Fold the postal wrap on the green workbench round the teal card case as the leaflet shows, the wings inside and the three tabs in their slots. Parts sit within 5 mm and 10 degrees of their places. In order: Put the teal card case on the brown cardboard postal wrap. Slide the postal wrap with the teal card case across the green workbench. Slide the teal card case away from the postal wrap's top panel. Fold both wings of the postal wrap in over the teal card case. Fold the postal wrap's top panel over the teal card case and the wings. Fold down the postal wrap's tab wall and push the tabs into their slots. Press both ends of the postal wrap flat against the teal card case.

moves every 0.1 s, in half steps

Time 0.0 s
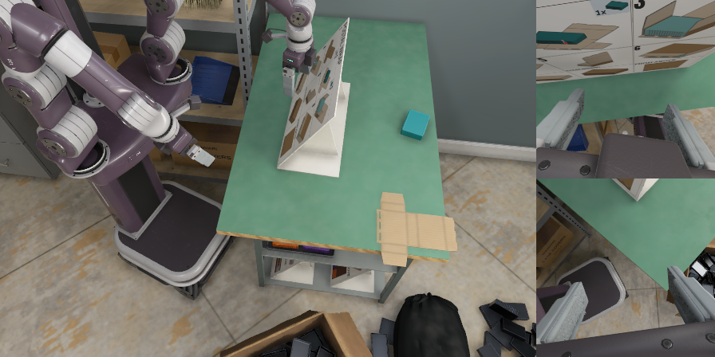C556 R449700409532590529568499427094e380604409 L515705473501600500452501412094e455615486

R497498501 L497498501
R497494501 L498494499
R498484499e500484500 L498482499e500484500
R498468499e503468499 L497468501e500468500
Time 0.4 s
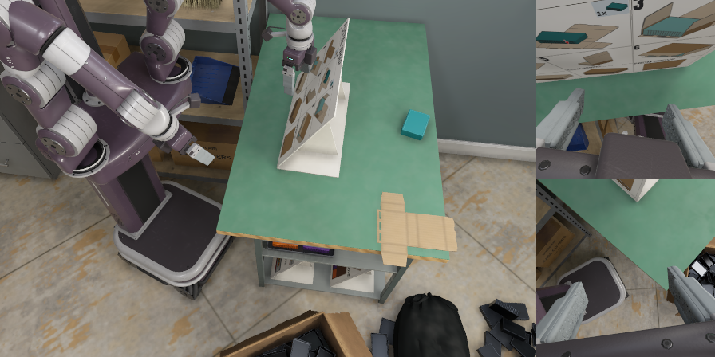C556 R449697409532590529568499427094e380603410 L515702473501600500452501412094e455614486

R498456499e500456500 L497456501e500458500
R497446501e493456501 L497446501e497456501
R497446501e492456503 L498446499e497454501
R497454501e497458501 L497454501e500456500
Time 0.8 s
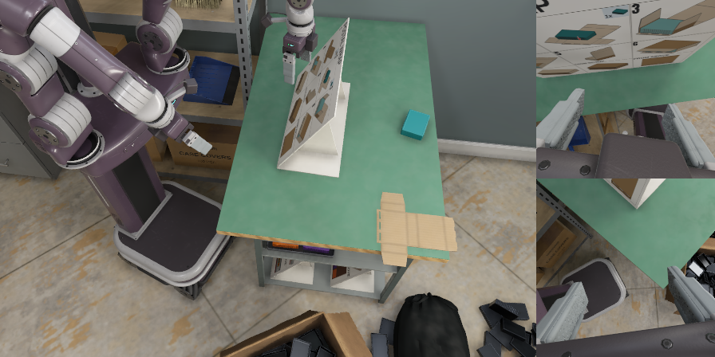C556 R449687409532590529568499427094e379594410 L515692473501600500452501412094e455604487

R497460501e503458499 L497458501e500458500
R498458499e500458500 L498456499e500458500
R498456499e500458500 L498456499e500458500
R498458499e500458500 L497458501e500460500
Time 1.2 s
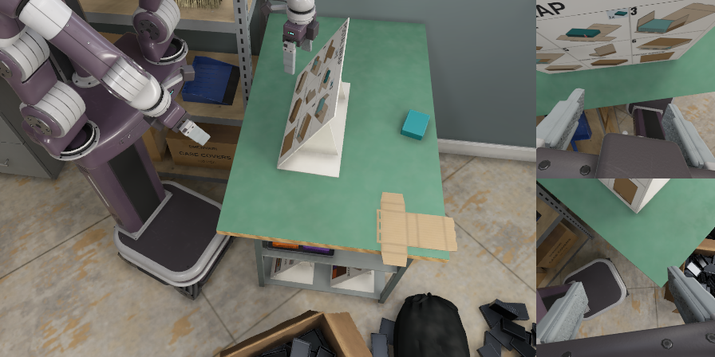C556 R449678409532590529568499427094e379585410 L515683473501600500452501412094e455595486

R497458501e502458501 L497456501e500460500
R497458501e500458500 L497458501e500458500
R497464501e505458498 L498464499e503460499
R498476499e508466497 L498476499e505470498
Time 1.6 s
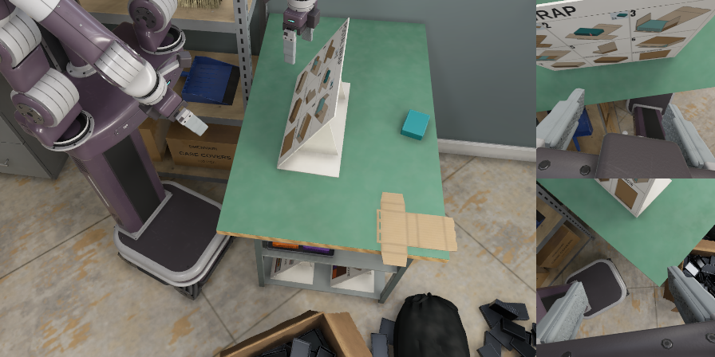C556 R449670409532590529568499427094e379576410 L515675473501600500452501412094e455587486

hold
R497498501 L497498501
hold
hold
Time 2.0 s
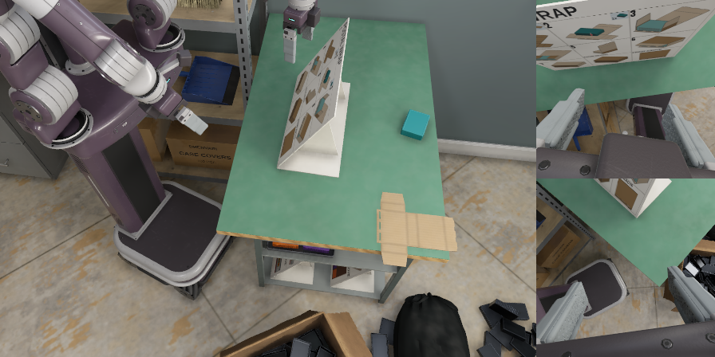C556 R449670409532590529568500427094e380574409 L515675473500600500452500412094e455585486

hold
B500500499
R498498499 B501501494
B501503485
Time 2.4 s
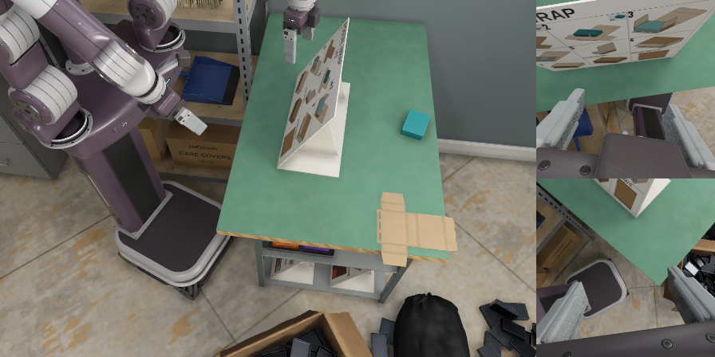C556 R449670408533590529567499426094e380574409 L515675472501600500451501413094e456585486

B502505476
B503507468
B505508460
B505510452
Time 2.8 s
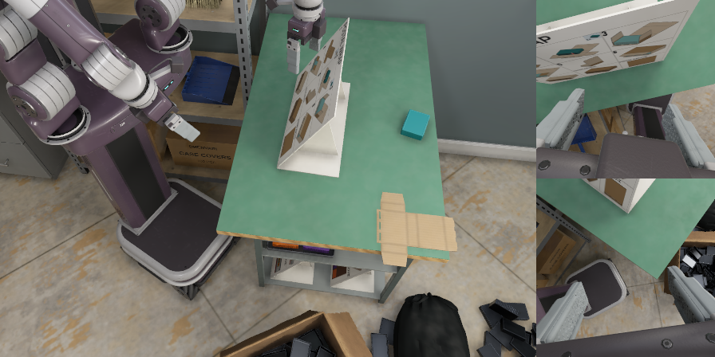C556 R446670404535590525559499419094e378574412 L519675460501600500442500418094e460585481

B506511445
B507512438
B508513433
B508514428
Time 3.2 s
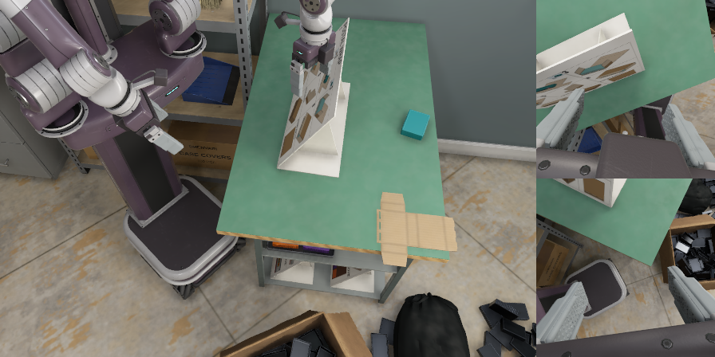C556 R440670397539590519545499411094e374574416 L521675441501600500430501428094e468585470

B508515423
B508516420
B509517417
B510517416
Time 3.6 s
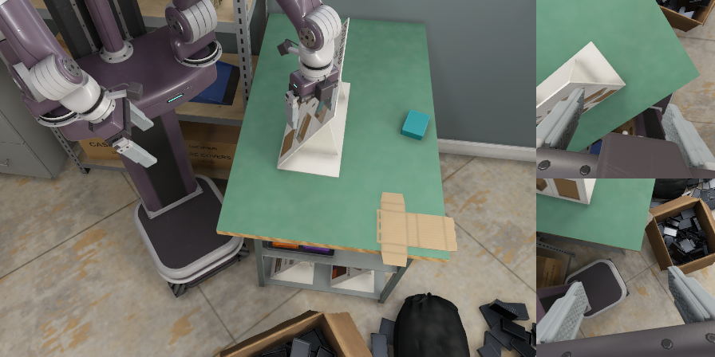C556 R429670389543590508520499402094e371574423 L519675410501600500414501449094e474585454

B510517416
B509516417
B509516417
B509516420
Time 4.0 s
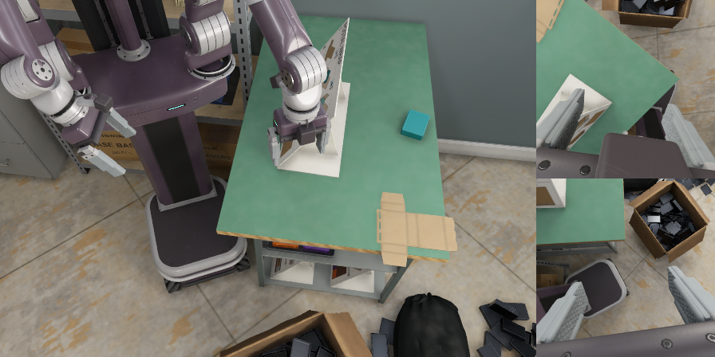C556 R419670384544590499499500400094e369574431 L511675385501600500405500469094e477585435

B509515423
B508514427
B507513432
B506512438
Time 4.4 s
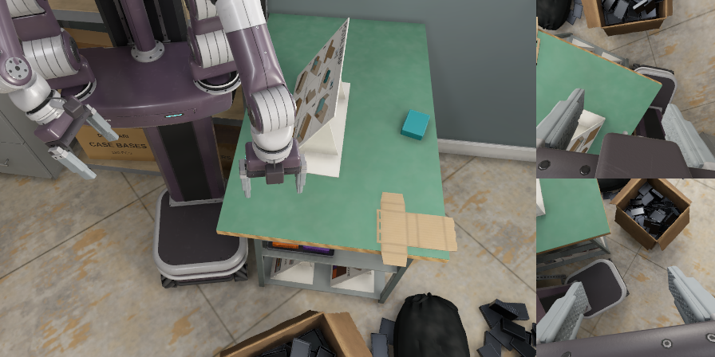C556 R406670381542590489475500403094e369574439 L496675360501600500400501493094e475585419

B506511445
B505510452
B504508460
B503507468
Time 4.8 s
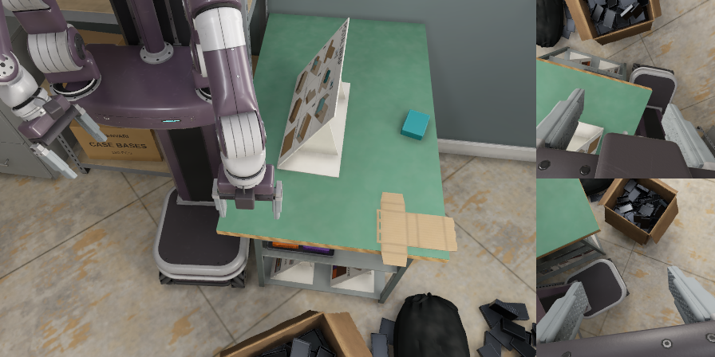C556 R399670381540590483462500407094e370574443 L485675348501600500400501506094e472585409

B503505476
B502503485
hold
hold
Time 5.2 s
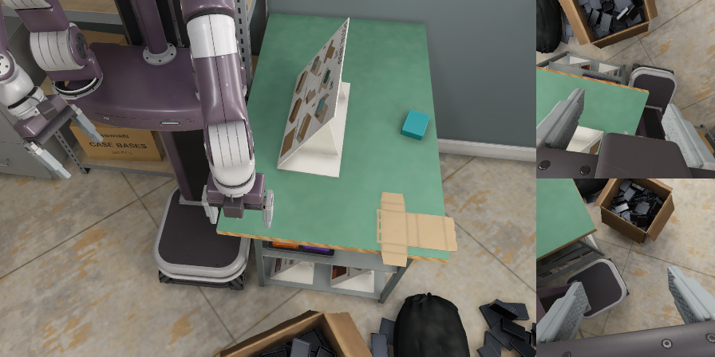C556 R397670381539590482459500409094e371574445 L482675345500600500401501510094e471585405

hold
hold
hold
hold
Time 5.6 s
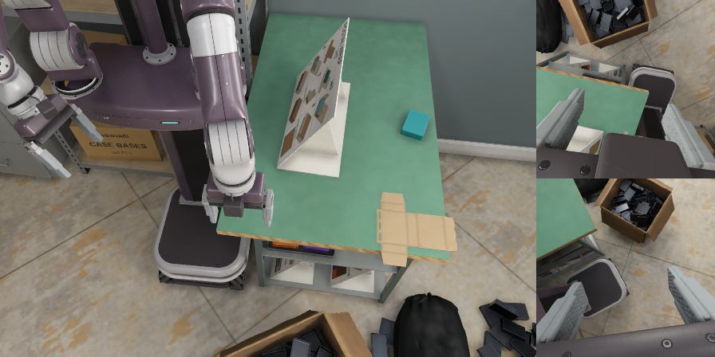C556 R397670381539590482459500409094e371574445 L482675345500600500400501510094e471585405

L519504512499502497500
L540510523497504492500
L562516532496504490500
L578520541496504490500
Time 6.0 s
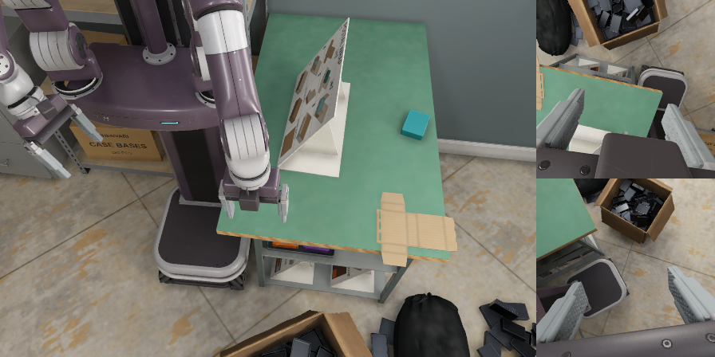C556 R397670381540590482459500409094e371574445 L492678350506600497401506512094e473584408

L589524547496504490500
L596526550496504488500
L600528552496506488500
L600528552496506488500
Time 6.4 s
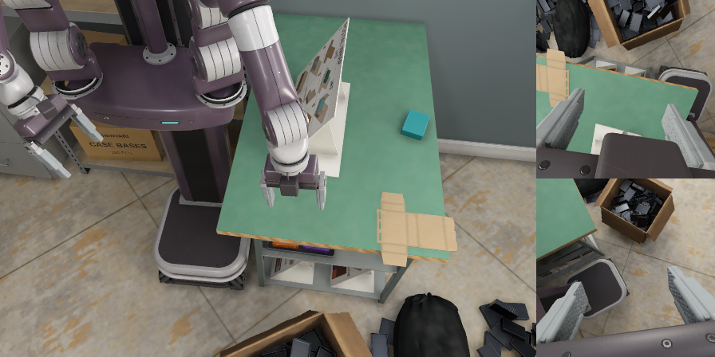C556 R397670381540590482459500409094e371574445 L512684361512599494402513516094e479584412

L600526552496504488500
L600526552497504486500
L600528552497504486500
L600528552497504486500
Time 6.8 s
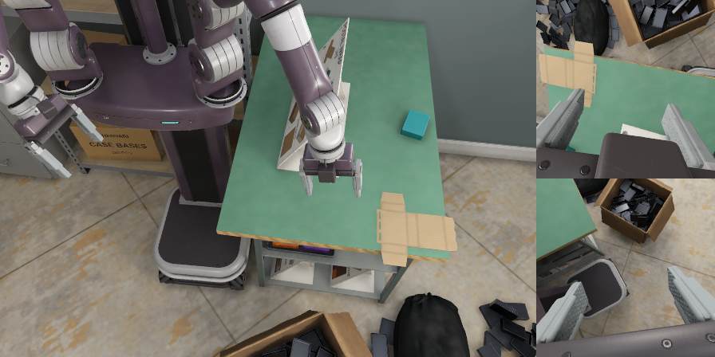C556 R397670381540590482459500409094e371574445 L533690371520598491404522519094e487586414

L596528555497504486500
L595528558497504486500
L593530562497504486500
L591532563498504488500
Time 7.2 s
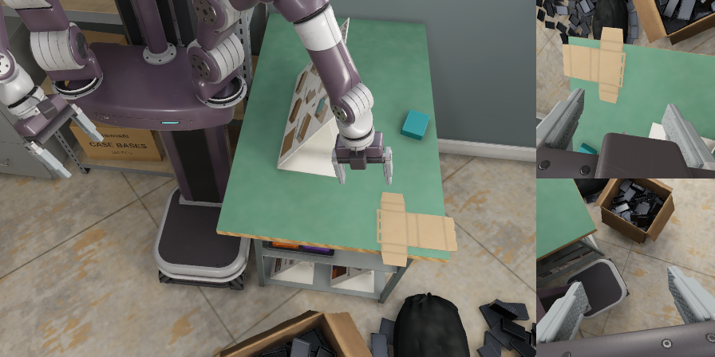C556 R397670381540590482459500409094e371574445 L553697384528595488407530521094e498590417

L587534568505504493500
L583534571510504496500
L579538576512504498500
L576538579512502498500
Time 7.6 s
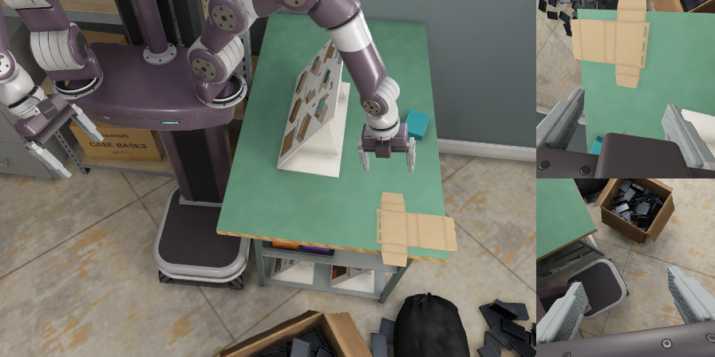C556 R398670381540590482459499409094e371574445 L571705399528596493408529526094e511597421

L572538583513502499500
L566540586513502501500
L563542589513502501500
L559542589513502501500
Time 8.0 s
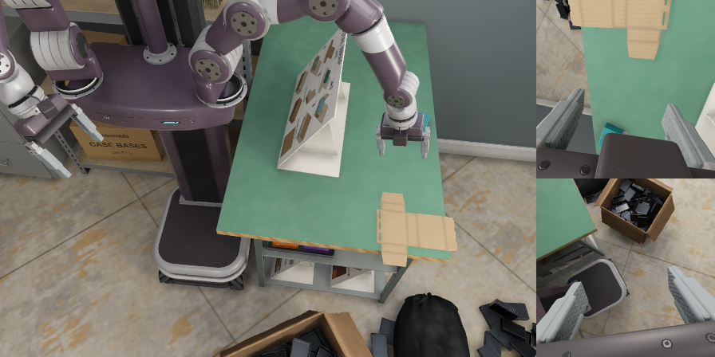C556 R398670381540590482459499409094e371574445 L584714417527596501408525530094e523606427

L555544592513504499500
L549546596513504499500
L545546596513502501500
L542544597513502501500
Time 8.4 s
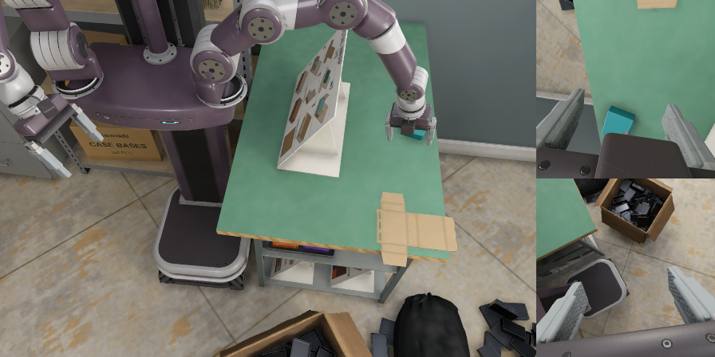C556 R397670381540590482459499409094e371574445 L595724437525596509409521535094e532616435

L542546597513502501500
L541546599514502502500
L541546599514504502500
L540544597513504501500
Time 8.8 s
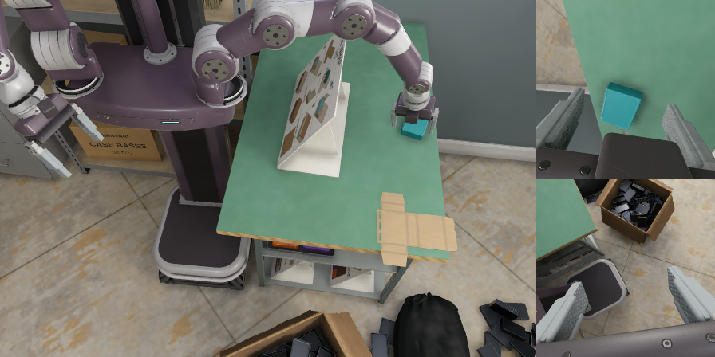C556 R398669381540590482459499409094e371574445 L603734458523596517409515539094e539630445

L536540586513502501500
L531534573513502501500
L523526555513502501500
L515516538511502500500
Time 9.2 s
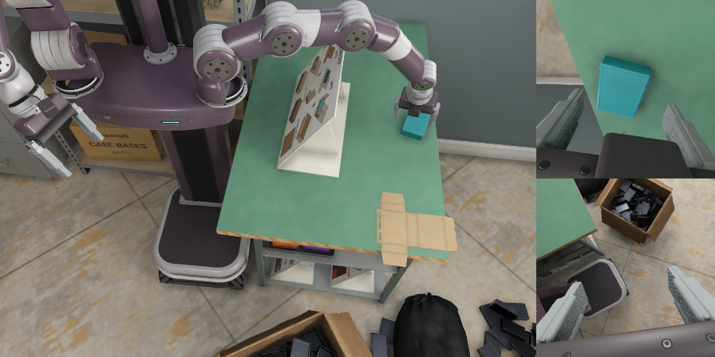C556 R398669382539590482459499409094e371574445 L609741473521595524409510541094e542643451

L507508520
L501500507
hold
hold
hold
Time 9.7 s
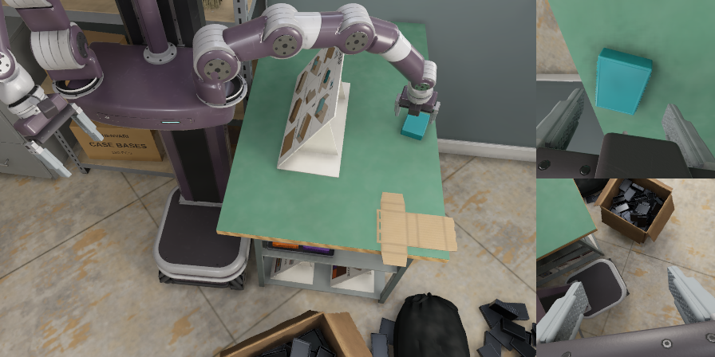C556 R397670382539590482459499409094e371574445 L610742474522594526410510542094e542646452

hold
L499498497
L497496497
hold
hold
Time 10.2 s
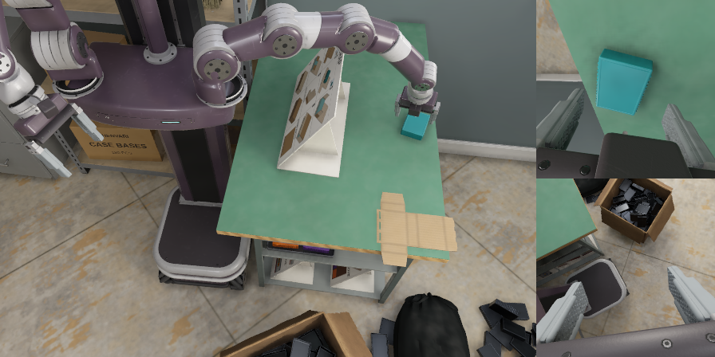C556 R398670381539590482459499409094e371574445 L610742474522594526410510542094e542645452

hold
L512524507500502500492
L524550516498502499500
L521560517497502501500
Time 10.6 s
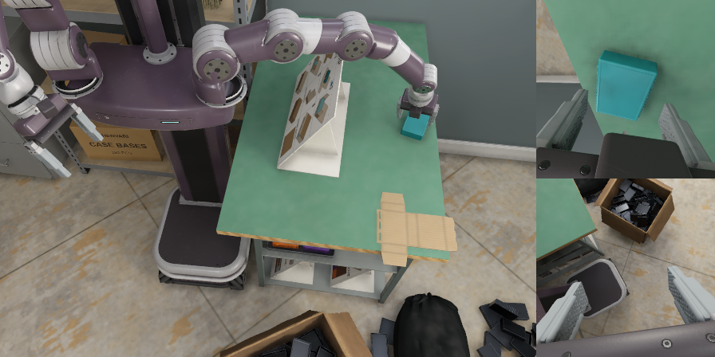C556 R397670381540590482459499409094e371574445 L612747476522594525410509542086e543653453

L516550513
L508530507
L501510503499500497500
hold
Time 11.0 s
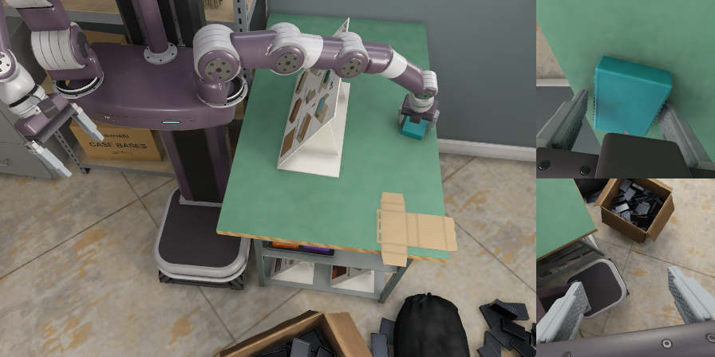C556 R398669382539590482459499409094e371574445 L615754478521595524410509543086e542665454

L496498498500500500473
hold
L498498499
hold
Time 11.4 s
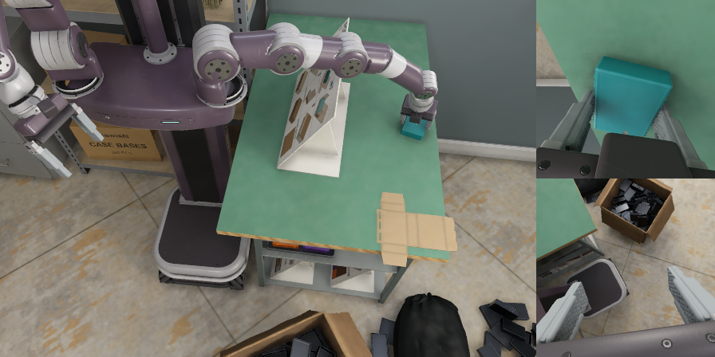C556 R398670382539590482459499409094e371574445 L614754478521595524410509543070e542666454

L497494501
L497478501
L496458494
L488446471
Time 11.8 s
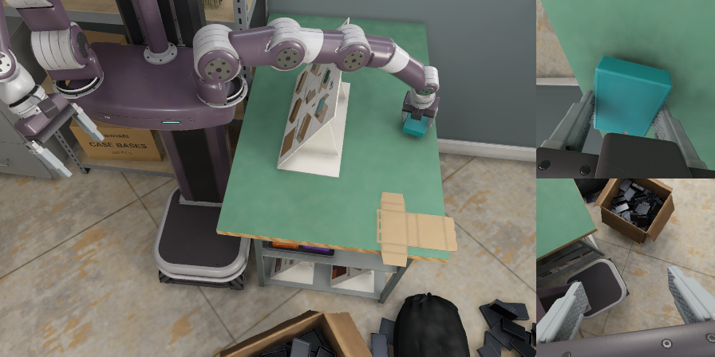C556 R398669382539590481459499409094e371574445 L614749477522595524410510543070e543660454

L475448444500498500500
L466466419500494500500
L460484403500490500500
L458496396499490502500
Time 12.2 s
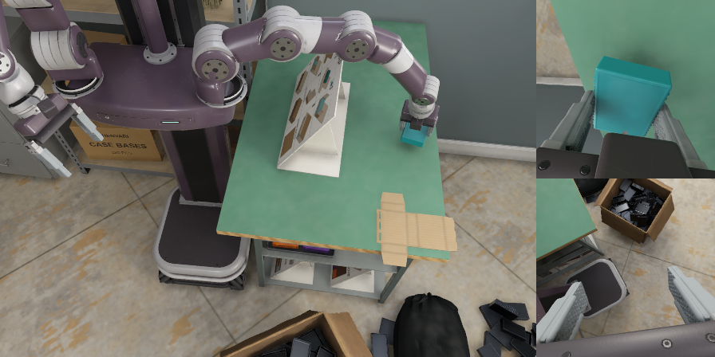C556 R397670381539590482459499409094e371574445 L608744459522594525408511539070e543645445

L458498396499490502500
L456498396499490502500
L458498396500490500500
L458498396500488500500
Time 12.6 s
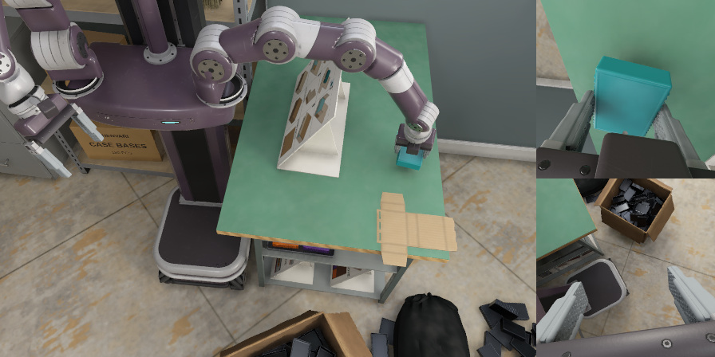C556 R398670381539590482459499409094e371574445 L600744437519594526406511532070e540641432

L458498396499488502500
L458498396499490502500
L458498396500490500500
L458498396500490500500
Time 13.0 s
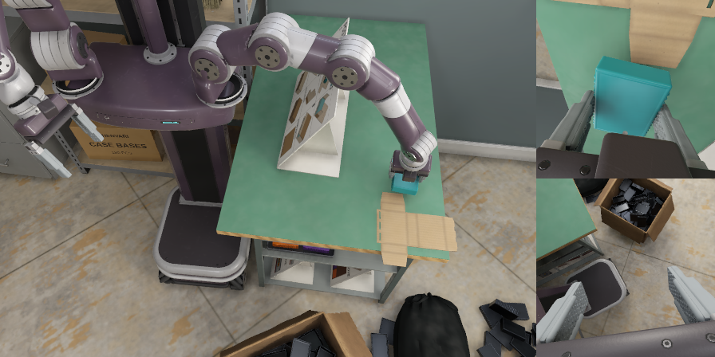C556 R398670381539590482459499409094e371574445 L593744418517595528404510525070e537640417

L458498396499490502500
L458500396499490502500
L461502400500490500500
L465506412500490500500
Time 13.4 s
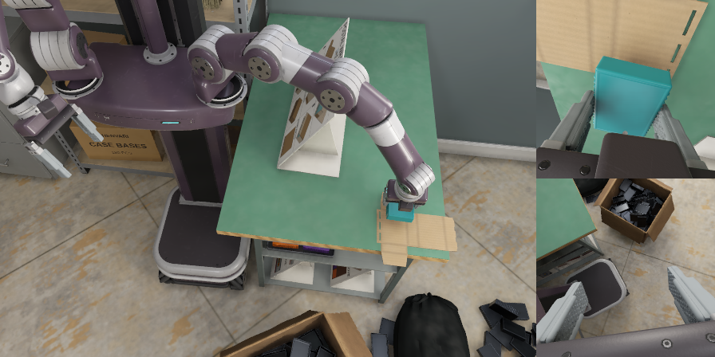C556 R397670381539590482459499409094e371574445 L584744393515594529402510517070e531643404

L471514430500492500500
L483524458
L492530484
L496518498
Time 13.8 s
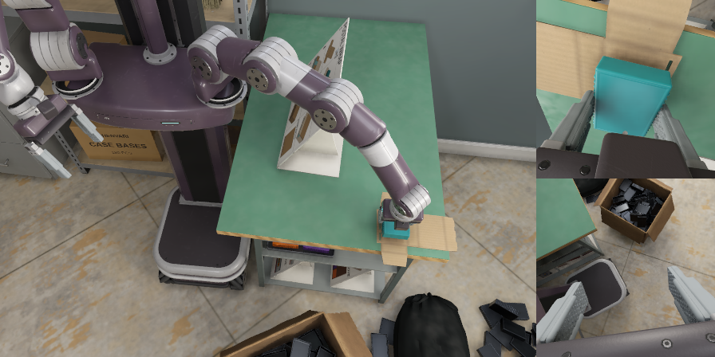C556 R398670381539590482459499409094e371574445 L581750385513594530401510514070e529651398

L498504504
L499496502498500499500
hold
hold
hold
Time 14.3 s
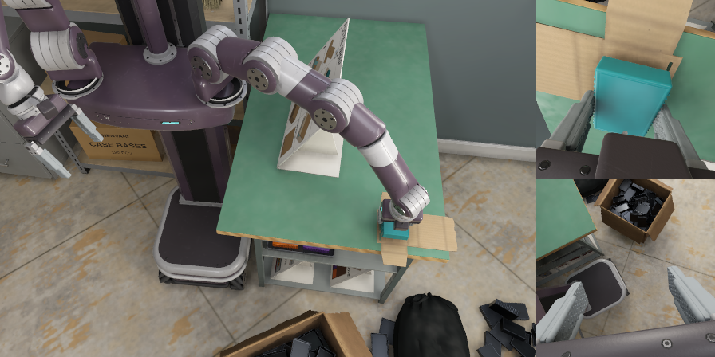C556 R397670381539590482459499409094e371574445 L581750385514595529402510514070e529651398

hold
L498496504
L498496506
hold
hold
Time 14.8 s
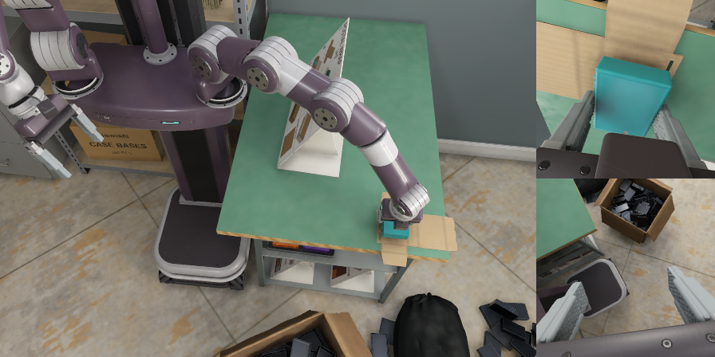C556 R397670381539590482459499409094e371574445 L581750386514595529402510514070e529651398

hold
L499508493
L499518487500498500500
L500518489
L499510497
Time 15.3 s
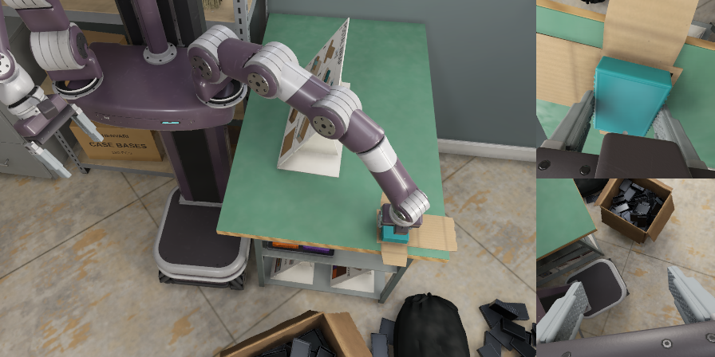C556 R397670381539590482459499409094e371574445 L581753384513595530401510513070e529656397

L499504502
L497502503500500500514
hold
hold
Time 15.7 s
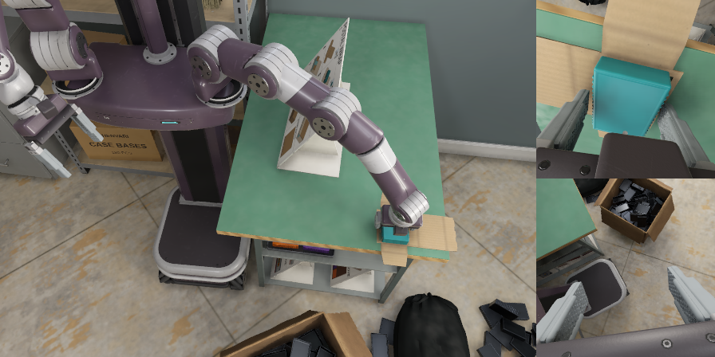C556 R397670381539590482459499409094e371574445 L581754384513595529401510513083e529657398

hold
L499494502
L499486502
L499478502
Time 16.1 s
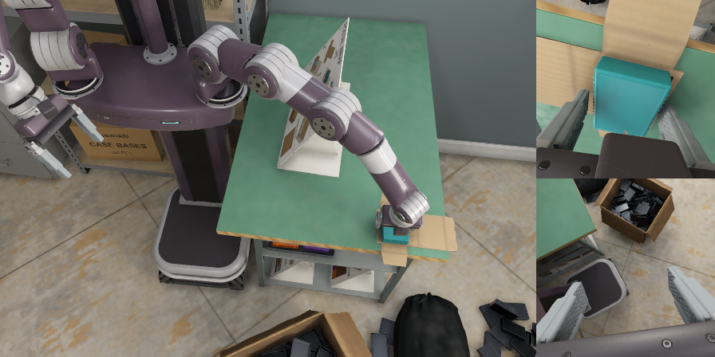C556 R397670381539590482459499409094e371574445 L582754384513595529401510513084e529656397

L499466502
L499458502496498498500
L509456499489482491500
L523462496480466481460
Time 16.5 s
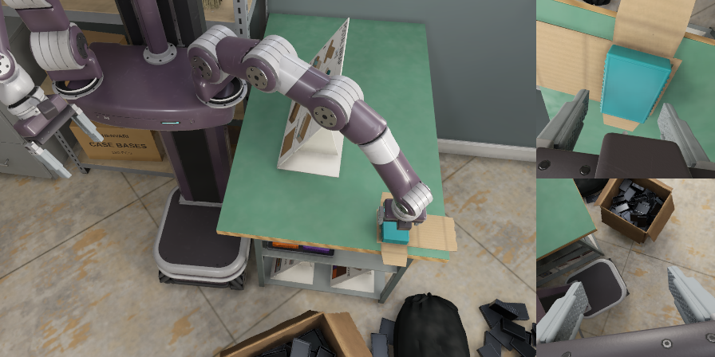C556 R397670381539590482459499409094e371574445 L583746384515595527401513508084e529648398

L537476494474458479500
L546494493472456480500
L553502492471454482500
L553506492469456481500
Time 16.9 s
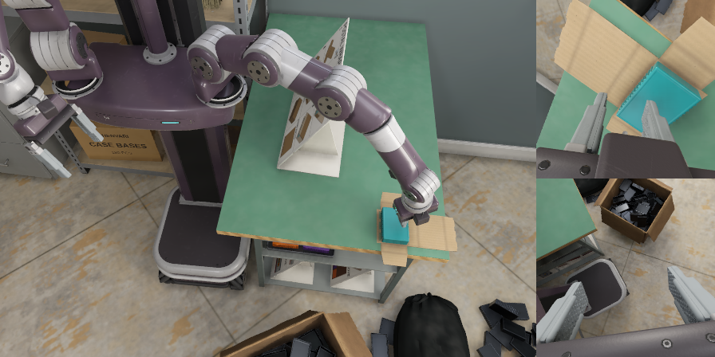C556 R397670381539590482459499409094e371574445 L592744382523596514407526473044e531647402

L551506493468456483500
L551506493467456484500
L553506492465456486500
L551508491464456487500
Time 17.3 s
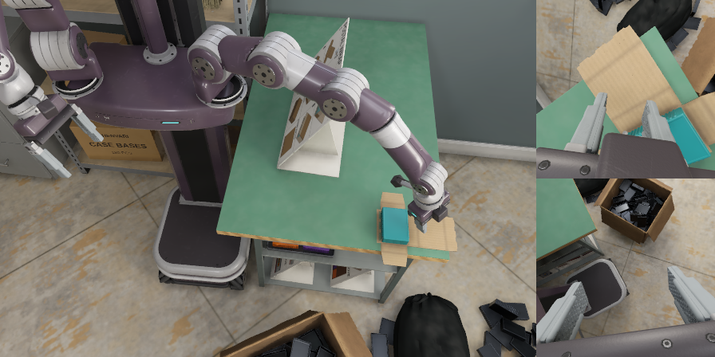C556 R397670381539590482459499409094e371574445 L603746380532595500425525439044e534652406

L547516491463456491500
L540524493463458491500
L526532495462458493500
L512534496464460494500
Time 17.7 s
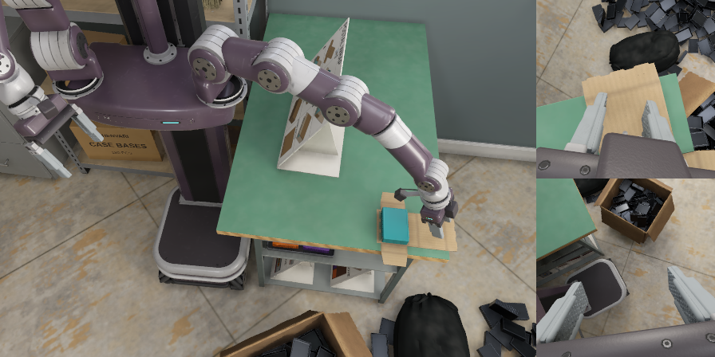C556 R398670381539590482459499409094e371574445 L612751379539591487450509414044e536661410

L503530499476476496500
L497524501490492498500
L498514499
L496510498
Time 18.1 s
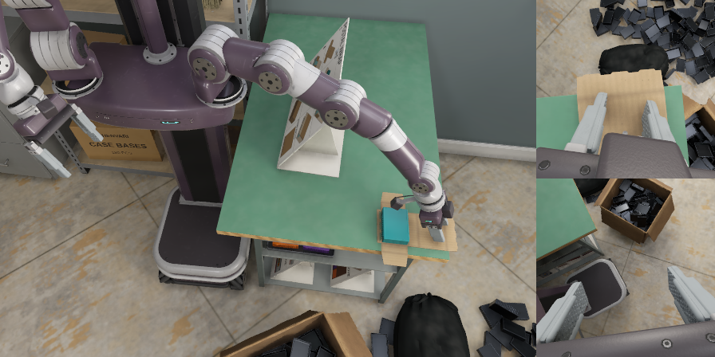C556 R397670381540590482459499409094e371574445 L613755378543588481460500408044e536665412

hold
L496512500
hold
hold
L488510502
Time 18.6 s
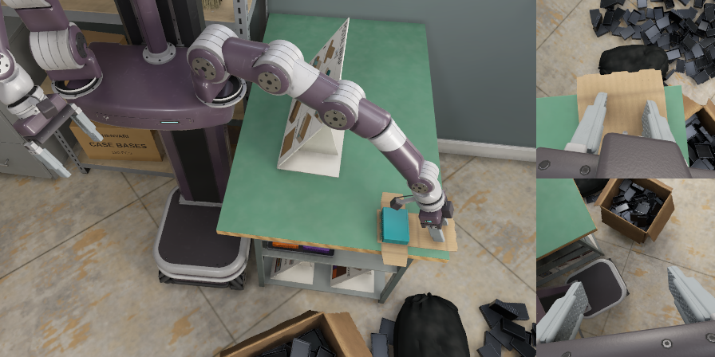C556 R397670381540590482459499409094e371574445 L613755378544588481460500408044e536665412

L477508504
L456508508501502503500
L436510513502504505500
L420508517502504505500
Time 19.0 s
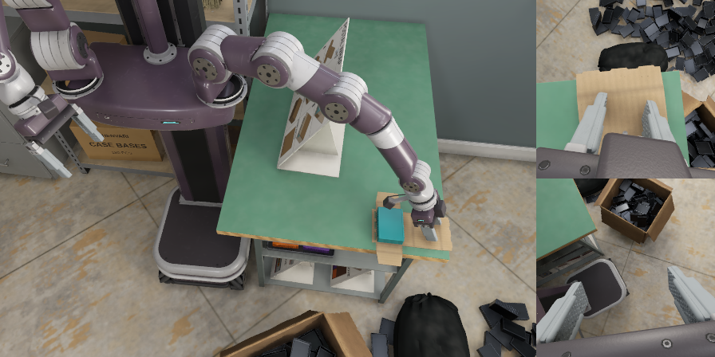C556 R398670381539590482459499409094e371574445 L607755379543588481459500409044e535657411

L408508518502504505500
Re502500501 L405508520502504505500e491444490
Re502500501 L405508520502506505500e494450489
L416508515504506506500e489466491
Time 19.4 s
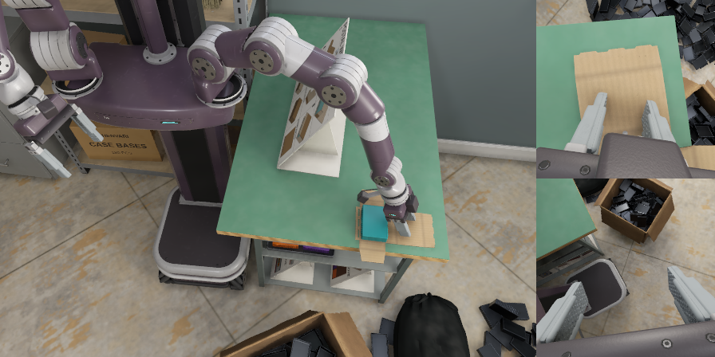C556 R397670381539590482459499409094e371574445 L589755383542588480457500410044e532645410

Re501498498 L427508513e488478493
L446508510502504505500
L460506507
L474506505
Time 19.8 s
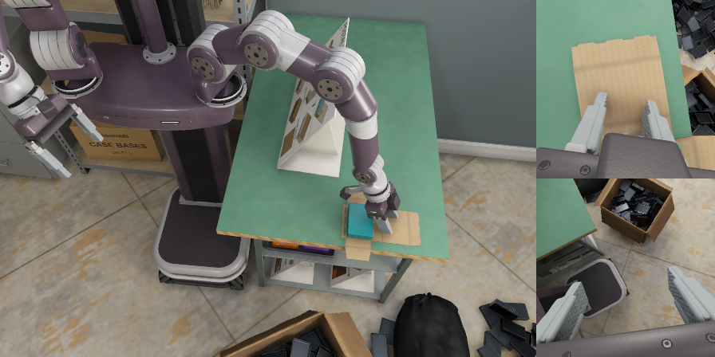C556 R397670381539590482459499409094e371574445 L578756384541589479455500411044e530641409

L486506503
hold
hold
L495490502
